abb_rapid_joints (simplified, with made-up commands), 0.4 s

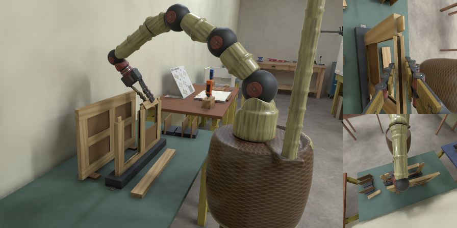R joints 33 47 9 67 -20 91 -103, 482 -409 305, -63 0 -78, -75 25 61, 19. Torso joints 297. Base. Camera 350 959 627, 1 -96 -28, -100 -2 4
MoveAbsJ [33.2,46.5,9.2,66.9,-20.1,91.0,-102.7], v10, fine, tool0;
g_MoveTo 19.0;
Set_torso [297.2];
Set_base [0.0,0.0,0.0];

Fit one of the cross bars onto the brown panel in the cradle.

MoveAbsJ [34.6,35.2,13.1,77.7,-18.1,74.7,-100.6], v150, fine, tool0;
g_MoveTo 0.0;
Set_base [-0.1,-0.2,0.0];
